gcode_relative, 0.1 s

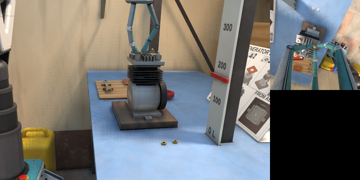R 556 -236 1016, 4 6 -100, -99 11 -4, 19, tips 0 -16 200, 14 8 200, -14 8 200. Camera 443 -1052 1121, 13 95 -29, 99 -12 5

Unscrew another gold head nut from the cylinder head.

G91 G1 X-0.3 Y0.1 Z0.4 A0.4 B0.7 C-12.6 S19.0
